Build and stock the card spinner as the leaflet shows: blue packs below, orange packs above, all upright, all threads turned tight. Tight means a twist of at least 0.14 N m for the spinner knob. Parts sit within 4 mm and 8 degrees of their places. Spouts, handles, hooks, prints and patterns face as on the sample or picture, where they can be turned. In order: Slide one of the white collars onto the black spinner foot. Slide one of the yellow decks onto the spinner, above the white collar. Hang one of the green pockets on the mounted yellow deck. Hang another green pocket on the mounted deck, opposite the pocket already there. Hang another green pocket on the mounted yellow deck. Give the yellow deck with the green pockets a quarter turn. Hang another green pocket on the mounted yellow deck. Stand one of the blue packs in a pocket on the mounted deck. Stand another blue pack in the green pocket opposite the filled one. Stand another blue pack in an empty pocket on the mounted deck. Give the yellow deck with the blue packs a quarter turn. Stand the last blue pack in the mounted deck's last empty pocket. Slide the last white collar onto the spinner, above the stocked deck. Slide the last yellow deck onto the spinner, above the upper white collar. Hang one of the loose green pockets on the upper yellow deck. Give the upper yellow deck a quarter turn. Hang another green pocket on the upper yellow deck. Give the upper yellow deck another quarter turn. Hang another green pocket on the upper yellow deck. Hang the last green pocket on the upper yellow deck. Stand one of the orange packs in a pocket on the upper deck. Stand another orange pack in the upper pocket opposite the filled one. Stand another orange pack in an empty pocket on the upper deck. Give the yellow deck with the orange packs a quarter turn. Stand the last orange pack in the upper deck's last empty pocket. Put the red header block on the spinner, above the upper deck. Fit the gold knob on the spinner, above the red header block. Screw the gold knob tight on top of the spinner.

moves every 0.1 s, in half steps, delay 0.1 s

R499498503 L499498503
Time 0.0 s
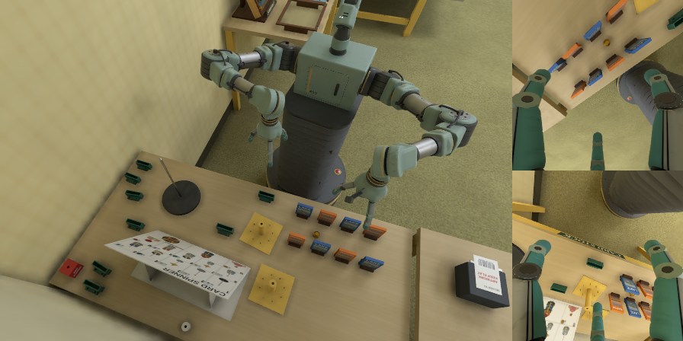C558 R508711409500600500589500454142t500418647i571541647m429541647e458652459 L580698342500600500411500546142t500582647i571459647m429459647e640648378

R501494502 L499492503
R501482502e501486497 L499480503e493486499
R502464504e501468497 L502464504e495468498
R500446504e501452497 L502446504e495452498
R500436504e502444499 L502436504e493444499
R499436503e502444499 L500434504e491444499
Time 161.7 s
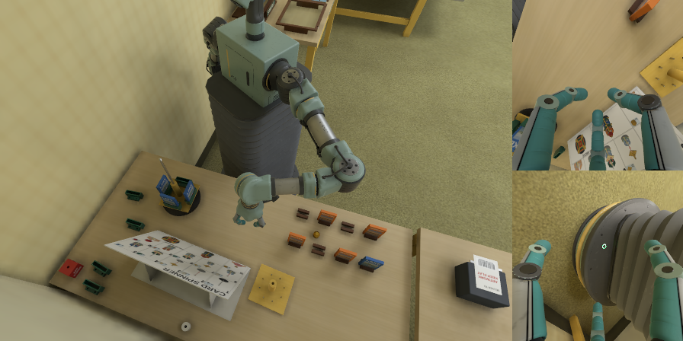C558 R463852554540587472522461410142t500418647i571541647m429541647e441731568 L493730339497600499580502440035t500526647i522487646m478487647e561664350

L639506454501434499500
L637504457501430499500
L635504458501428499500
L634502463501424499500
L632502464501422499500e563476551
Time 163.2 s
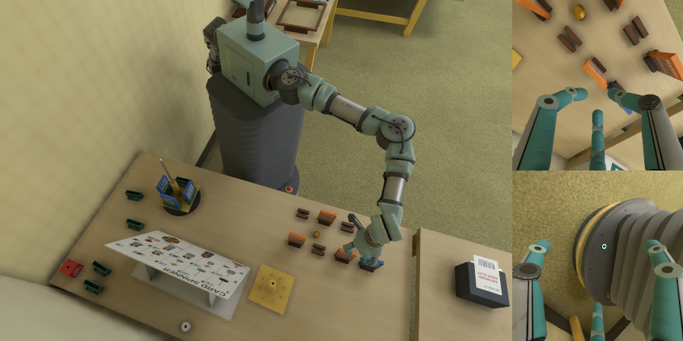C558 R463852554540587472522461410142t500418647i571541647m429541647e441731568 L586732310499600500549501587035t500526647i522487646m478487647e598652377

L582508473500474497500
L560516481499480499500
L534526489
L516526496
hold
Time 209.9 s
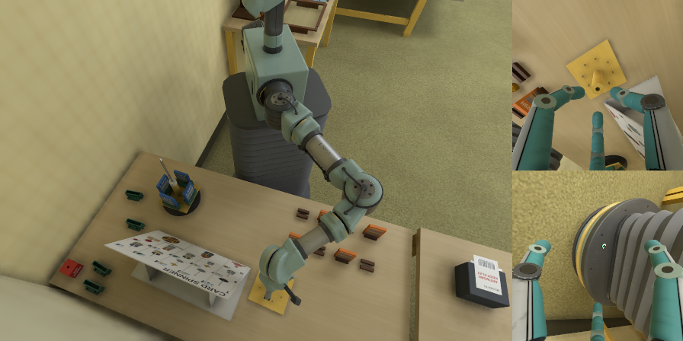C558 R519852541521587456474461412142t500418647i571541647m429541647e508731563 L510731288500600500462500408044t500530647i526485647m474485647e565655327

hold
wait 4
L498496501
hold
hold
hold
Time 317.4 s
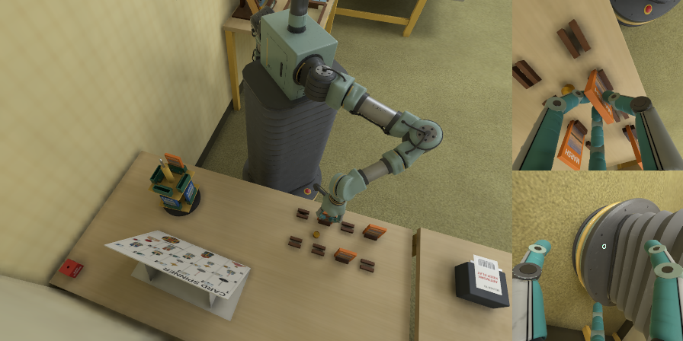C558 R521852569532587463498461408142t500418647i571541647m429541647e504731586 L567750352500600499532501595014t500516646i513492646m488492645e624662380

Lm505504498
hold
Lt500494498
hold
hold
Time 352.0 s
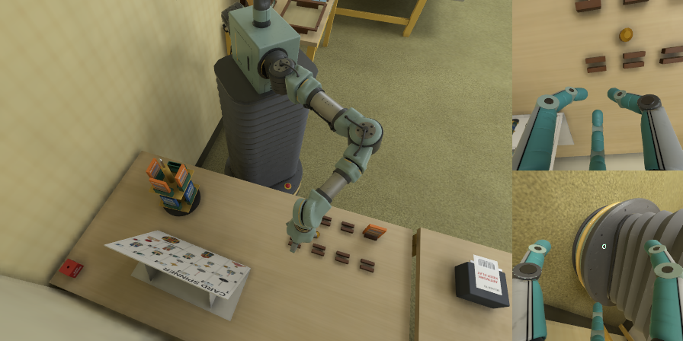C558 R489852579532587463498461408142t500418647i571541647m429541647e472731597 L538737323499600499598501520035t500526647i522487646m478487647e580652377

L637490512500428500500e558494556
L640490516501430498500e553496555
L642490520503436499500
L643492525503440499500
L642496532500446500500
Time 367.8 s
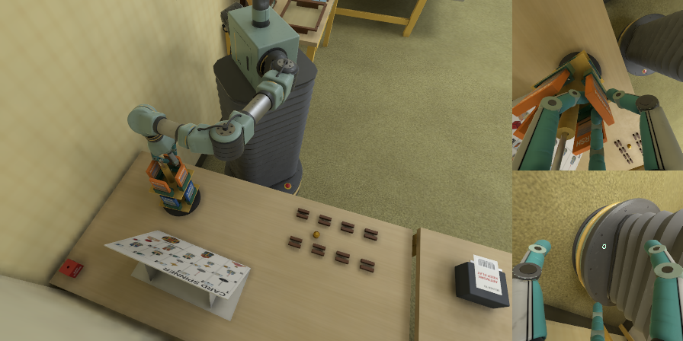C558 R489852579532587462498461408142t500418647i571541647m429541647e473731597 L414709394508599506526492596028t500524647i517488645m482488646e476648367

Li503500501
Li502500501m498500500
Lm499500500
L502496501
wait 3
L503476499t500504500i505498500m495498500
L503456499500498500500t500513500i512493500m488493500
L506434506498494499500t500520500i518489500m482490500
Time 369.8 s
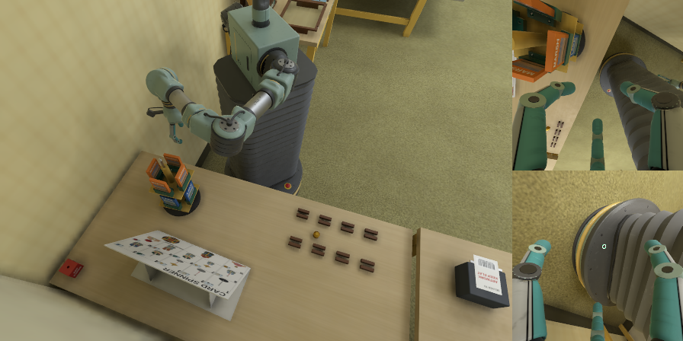C558 R489852579532587462498461408142t500418647i571541647m429541647e473731597 L430693416507600502437503578075t500546647i539477647m460477647e477643367

L560498489491404499500
L561500476489402498500
L560498466491404499500
L561500457491404499500
L559500449490406501500
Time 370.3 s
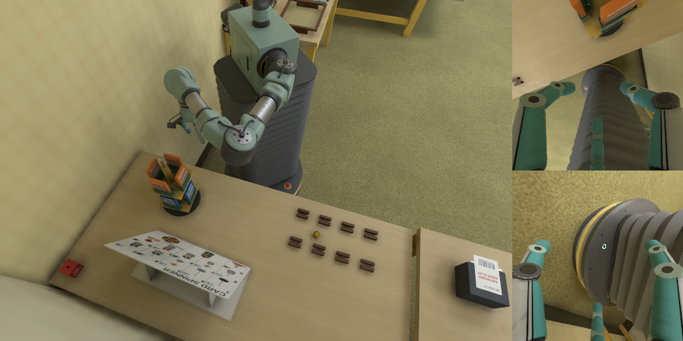C558 R489852579532587462498461408142t500418647i571541647m429541647e473731597 L444693413507600500401507512075t500546647i539477647m460477647e485649362

L560502443490406501500
L560502438490406501500
L560502436490406501500
L560502436490406501500
L559504433489408503500
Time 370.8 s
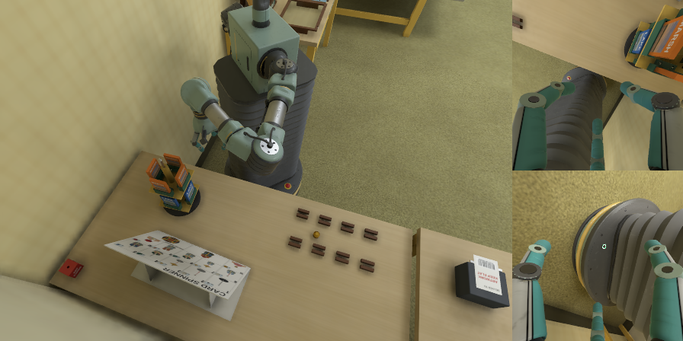C558 R489852579532587463498461408142t500418647i571541647m429541647e472731597 L458694398507600497424503435075t500546647i539477647m460477647e508653356

L559504428491408504500
L559504426491408504500
L560502424491408504500
L557502425490408505500
L559502426490408505500
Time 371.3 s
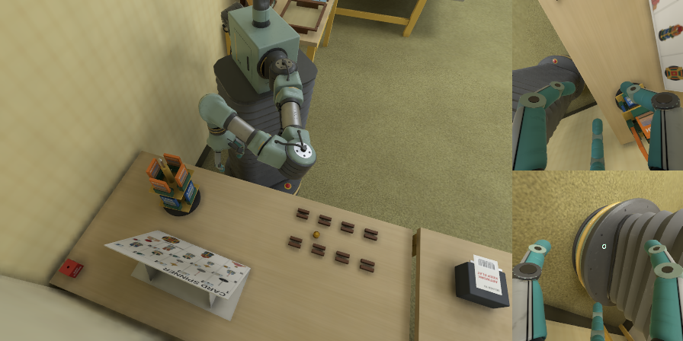C558 R489852579532587463498461408142t500418647i571541647m429541647e472731597 L472695381506600495488496401075t500546647i539477647m460477647e531655356

L559504426490410505500
L558502423490410505500
L556504422491412507500
L556502422490410508500
L557502425490410508500
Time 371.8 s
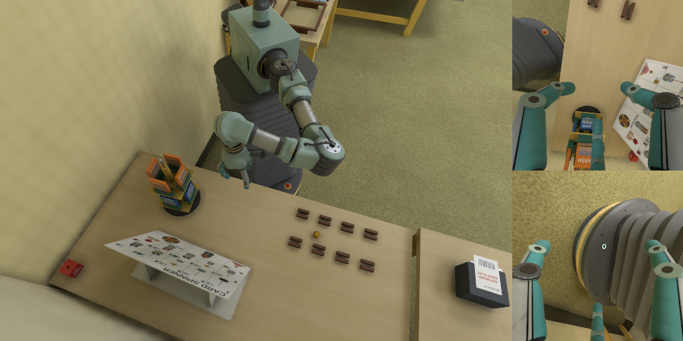C558 R489852579532587463498461408142t500418647i571541647m429541647e472731597 L483697365506600493551491415075t500546647i539477647m460477647e547655359

L557502425490410508500
L558504423490410508500
L558504423490410508500
L558502423489410510500
L554502430491416511500
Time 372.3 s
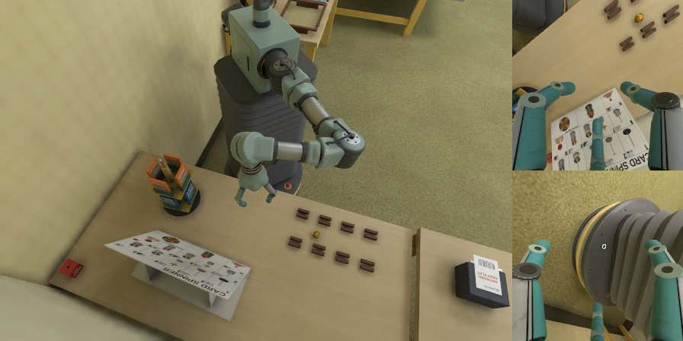C558 R489852579532587463498461408142t500418647i571541647m429541647e472731597 L496698347506599490595491471075t500546647i539477647m460477647e560653364

L538500453493444508500
L520498479496474502500
L504498498
hold
L498498503500500500500
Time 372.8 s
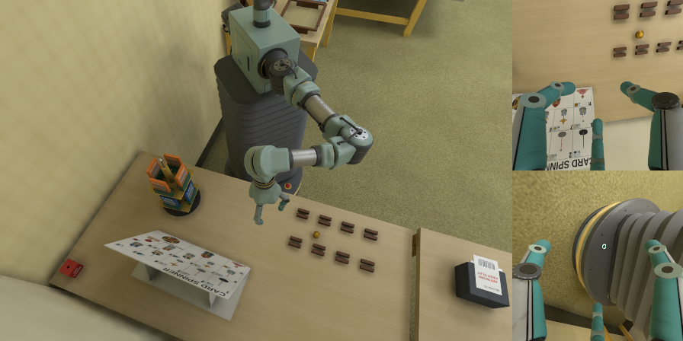C558 R489852579532587463498461408142t500418647i571541647m429541647e472731597 L504699336506599488599495510075t500546647i539477647m460477647e565653367

hold
L501496503
B503502494
B507505484
B513508471
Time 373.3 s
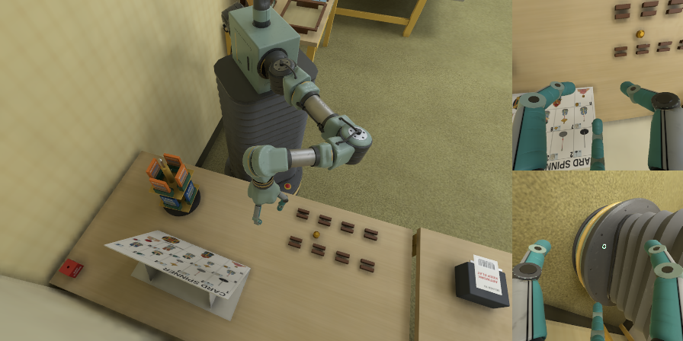C558 R490852578531587462496461408142t500418647i571541647m429541647e473731596 L500698336505599488600496509075t500546647i539477647m460477647e562653364

B519511460
B525515450
B529517441
B533519433
B536520426
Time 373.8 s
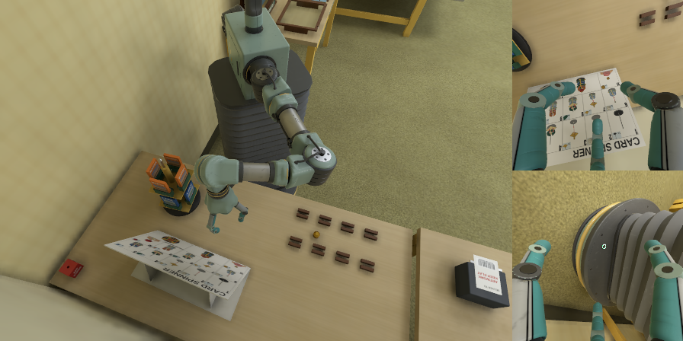C558 R496852567523587457479461410142t500418647i571541647m429541647e483731589 L461699327503599487599496490075t500546647i539477647m460477647e527653344

B538522422
B539522419
B540522418
B539522418
B538521421
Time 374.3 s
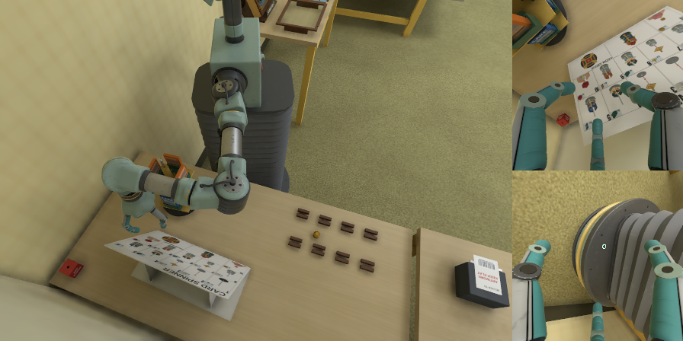C558 R501852549510587452454461420142t500418647i571541647m429541647e495731573 L399699329500599487592495462075t500546647i539477647m460477647e467653327

B536520425
B533519432
B529517439
B525514449
B520512459
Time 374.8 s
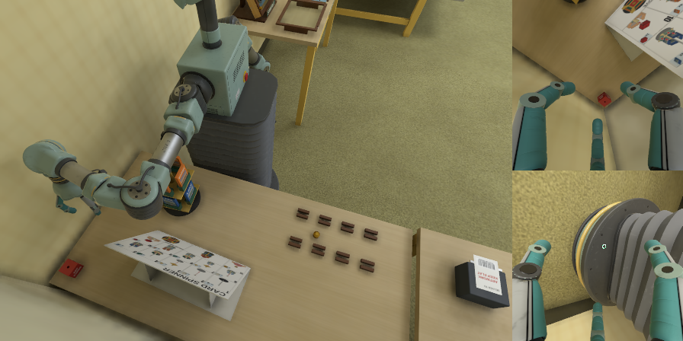C558 R501852534499587451437461433142t500418647i571541647m429541647e501731559 L350699344497599488581495441075t500546647i539477647m460477647e416653326

B514509470
B508505482
hold
hold
hold
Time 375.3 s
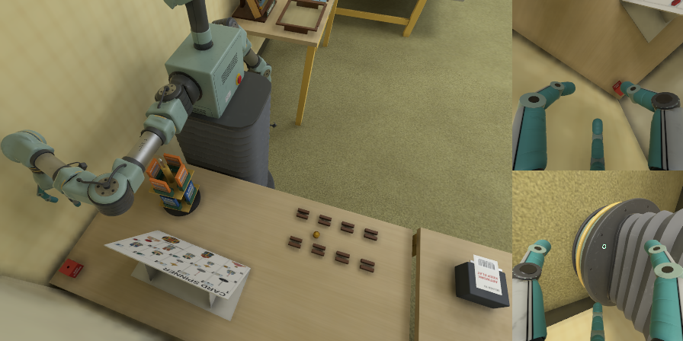C558 R501852530496587451433461437142t500418647i571541647m429541647e502731555 L339699350496599488577495437075t500546647i539477647m460477647e404652327

hold
hold
hold
hold
hold
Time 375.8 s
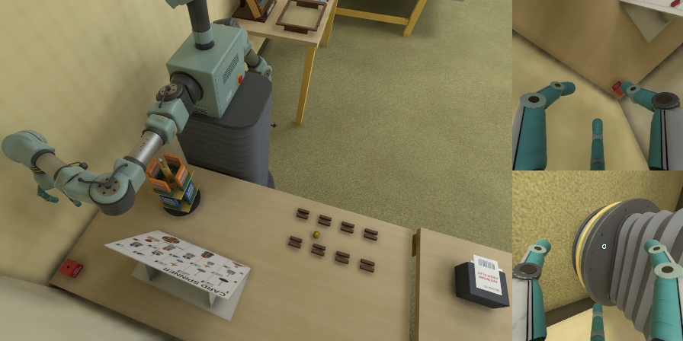C558 R501852531496587451433461437142t500418647i571541647m429541647e502731555 L339699350496599488577495437075t500546647i539477647m460477647e404653327

L490500468500490502500
L475504434501478504500
L461510403501468506500
L453520396500466506500
L450542393500470506500
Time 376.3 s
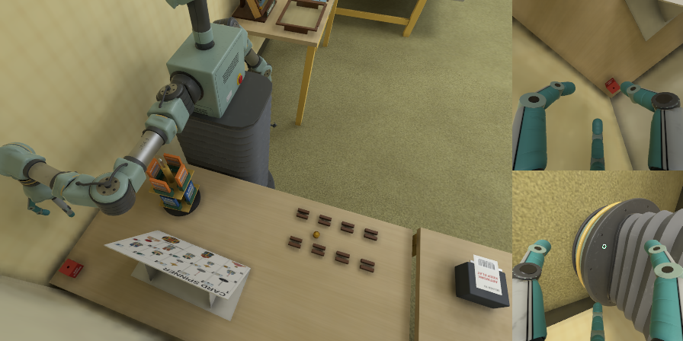C558 R501852531496587451433461437142t500418647i571541647m429541647e502731555 L333701335495599488587498450076t500546647i539477647m460477647e403653327

L449566397499474504500
L455592406499482504500
L462608417499490502500
L470616429499496502500
L474616440
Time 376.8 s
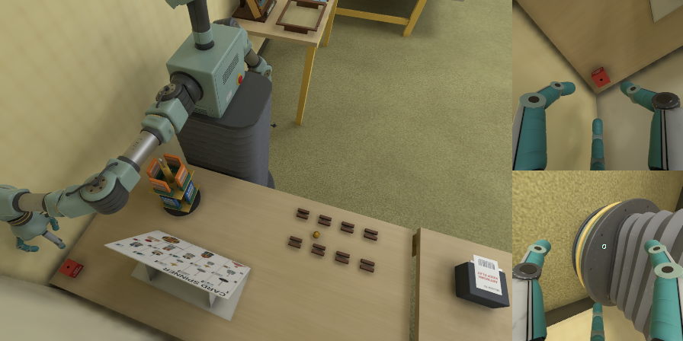C558 R501852530496587451433461437142t500418647i571541647m429541647e502731555 L322722314496599487593499462076t500546647i539477647m460477647e394656330

L479606452
L484594461
L489578474
L494566485
L499550494
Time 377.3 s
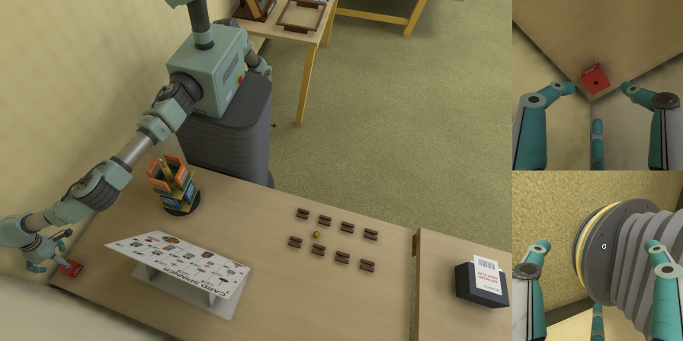C558 R501852531496587451433461437142t500418647i571541647m429541647e502731555 L319742306495599487593500462076t500546647i539477647m460477647e386662335

L502536500
L502518501
hold
hold
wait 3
L501494504
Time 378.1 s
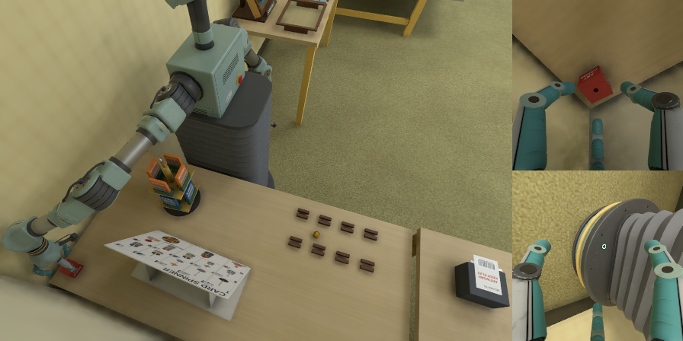C558 R501852530496587451433461437142t500418647i571541647m429541647e502731555 L318749305495599487593500462076t500546647i539477647m460477647e383666337

hold
hold
L502496501
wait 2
L504512499
L504528499
L504544499
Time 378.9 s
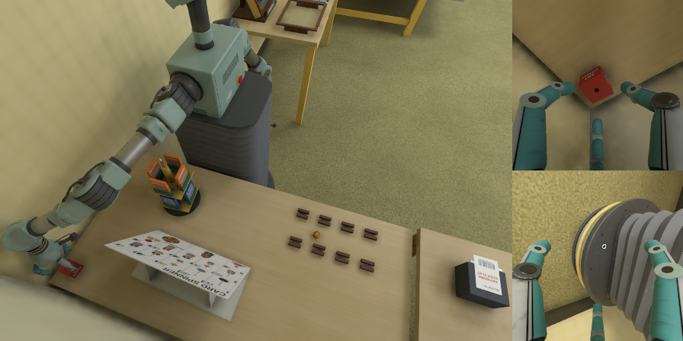C558 R501852531496587451433461437142t500418647i571541647m429541647e502731555 L318750305495599487593500462076t500546647i539477647m460477647e382667337

L502546500
L502542501
L502530501
L502514501
hold
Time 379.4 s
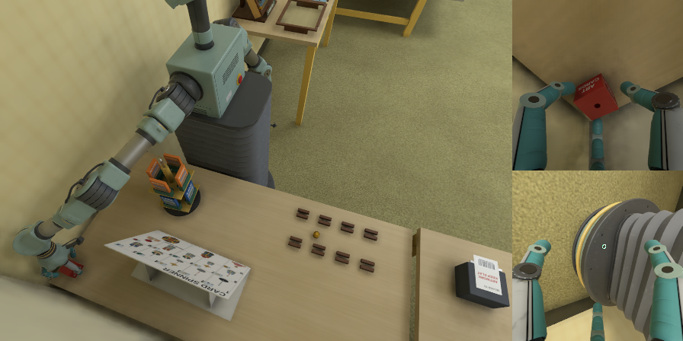C558 R501852531496587451433461437142t500418647i571541647m429541647e502731555 L319760305495599487593500462076t500546647i539477647m460477647e379672340

hold
L502496501t500496500i497502500m504502500
Lt500488500i490506500m510506500
L502496501500498500500t500488500i490506500m510506500
Lt500487500i490506500m510506500
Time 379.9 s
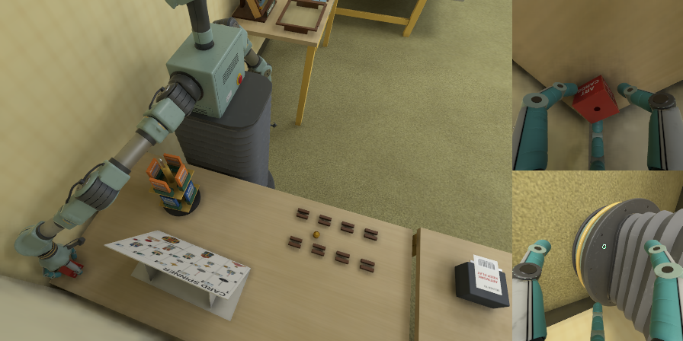C558 R501852531496587451433461437142t500418647i571541647m429541647e502731555 L319760305495599487593500462062t500539647i534480647m466480647e379672340

Lt500498499i498501499m502501499
Lt500498498i494503498m506503498
Lt500495497i489506496m512506496
Lt500492497i486507495m514507495
Li486506496m513506496
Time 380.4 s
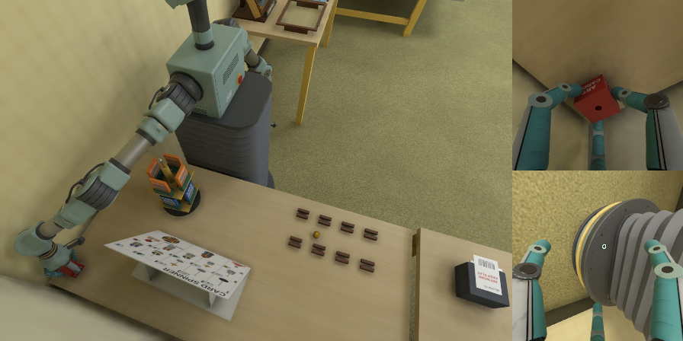C558 R501852530496587451433461437142t500418647i571541647m429541647e502731555 L319760305495599487593500463051t500531645i531484646m469484646e379672340

hold
hold
L503478505i487504496m513505496
L505460511
L511436526
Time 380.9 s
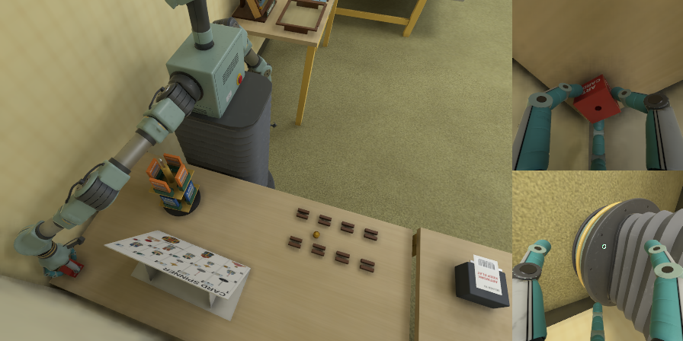C558 R501852530496587451433461437142t500418647i571541647m429541647e502731555 L319758306495599487593500463050t500531645i531485646m469485646e381670339

L517422541
L523404556
L525392566
L527384572
L526380576500502500500
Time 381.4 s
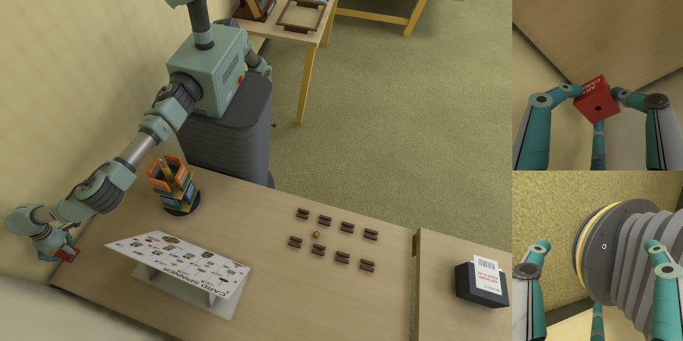C558 R501852531496587451433461437142t500418647i571541647m429541647e502731555 L323739316495599487593500463050t500531645i531484646m469485646e391660332

L526380578
L529382579e531482486
L532384583502502500500e524492490
L534390586502504500500i486504496m514504496
L537402588501506498500
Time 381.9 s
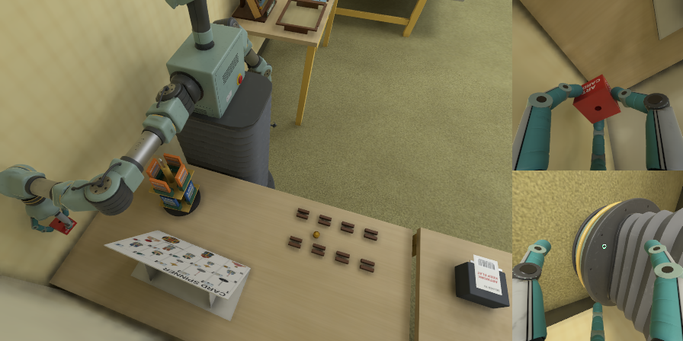C558 R501852531496587451433461437142t500418647i571541647m429541647e502731555 L329710336494599487592501461050t500531645i531484646m469485646e401654328

L541420587501508498500
L542444584501512498500
L541464578501514498500
L539480571501514498500
L534488559501512498500
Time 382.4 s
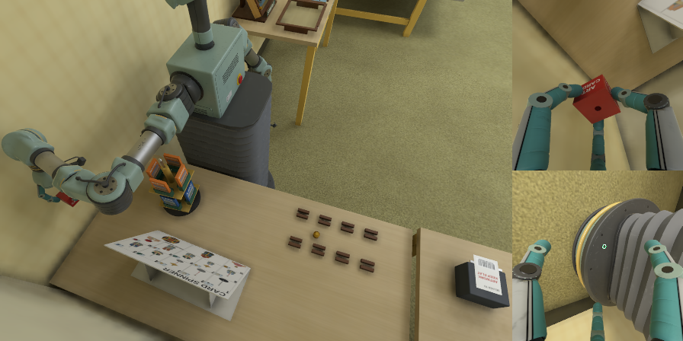C558 R501852531496587451433461437142t500418647i571541647m429541647e502731555 L338698355494599488589500453050t500531645i531484646m469484646e402652328

L523492540t500495499m514504496
L511496518501504498500
hold
L502498500i486503496
hold
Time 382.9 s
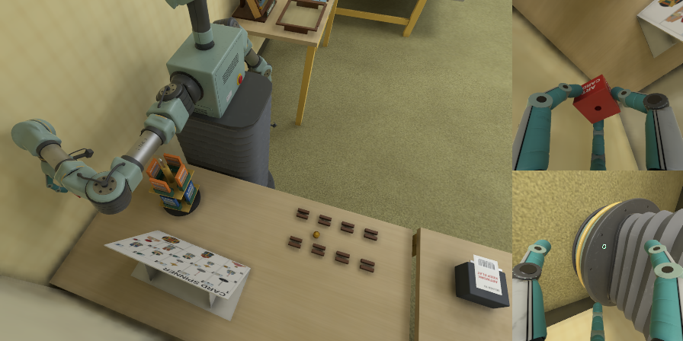C558 R501852531496587451433461437142t500418647i571541647m429541647e502731555 L341698359495599488587499450050t500531645i531484646m469484646e401653328

hold
B499499505
B497497513
B494494523
B492491533
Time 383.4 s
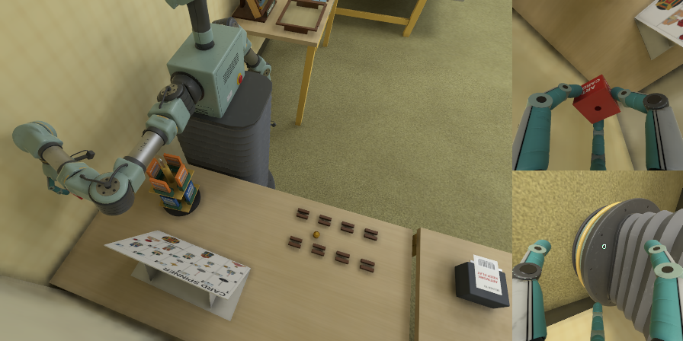C558 R500852533498587451435461434142t500418647i571541647m429541647e501731557 L345698356496599488588499453050t500531645i531484646m469484646e407652327

Lm514503496 B490488542
B489486550
B487484558
Lm514504496 B486482565
Li485504496 B484481572
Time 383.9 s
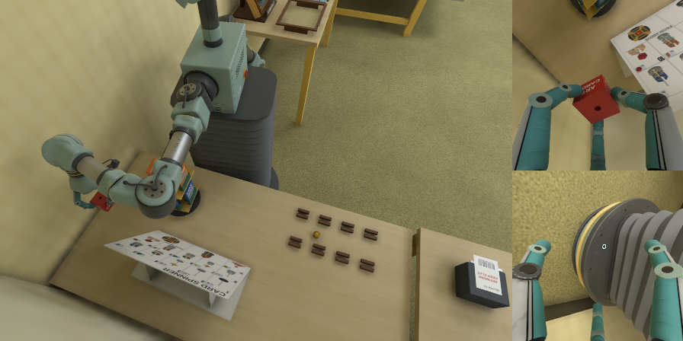C558 R494852545507587451448461424142t500418647i571541647m429541647e490731569 L375698343498599488596499471050t500530645i531484646m470484646e441652326

B483479576
B482478580
Li485503496 B482477583
B482477585
B482476586
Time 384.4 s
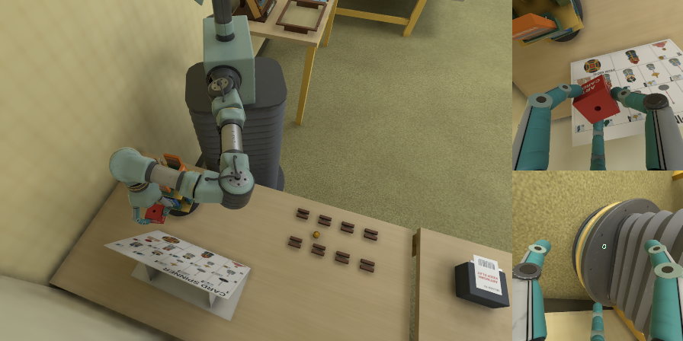C558 R481852561520587455473461412142t500418647i571541647m429541647e470731583 L425698333501599488600499499050t500530645i531484646m469484646e493653335

B481476585
B482477583
B482478580
B483479576
B484481571
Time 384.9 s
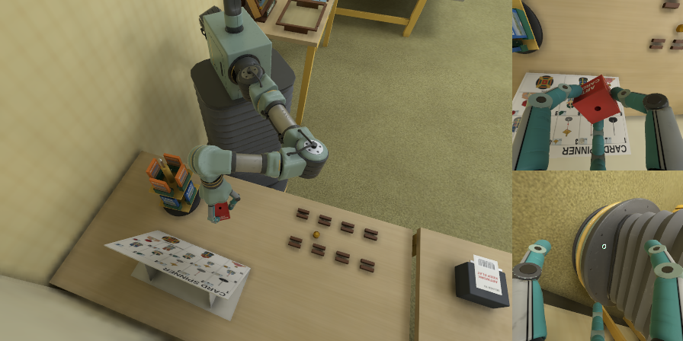C558 R465852572531587462497461408142t500418647i571541647m429541647e451731590 L472698338504599488597499526050t500530645i531483646m469484646e532652355

B486483565
B487484558
B489486550
B491489541
Lm515503496 B493492532
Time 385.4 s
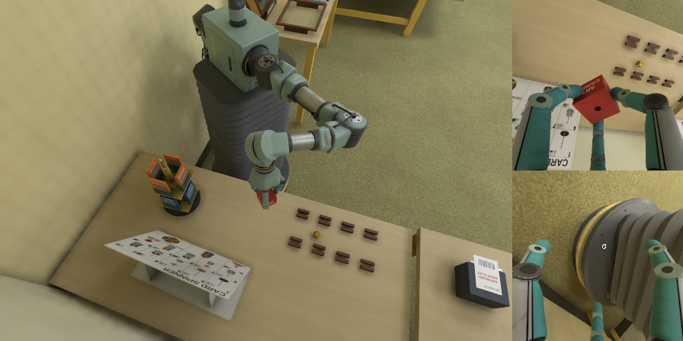C558 R451852577539587470516461409142t500418647i571541647m429541647e432731592 L507698350507599489589499546050t500530645i531483646m469484646e564652381

B495494522
B497497513
hold
hold
hold
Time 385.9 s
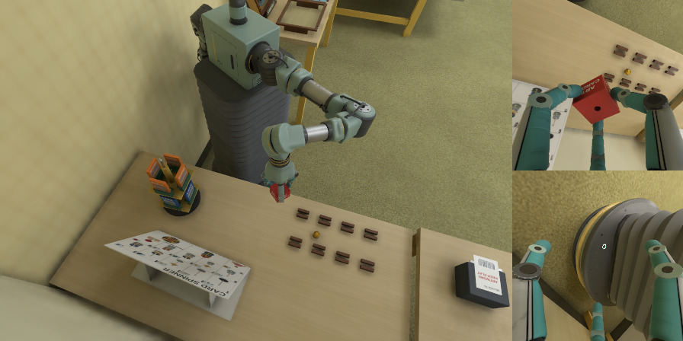C558 R447852578540587472522461410142t500418647i571541647m429541647e426731591 L516698354507599490586499551050t500530645i531483646m470483646e573652391

hold
hold
hold
L456490518500508500500m515504496
L412484533503518500500
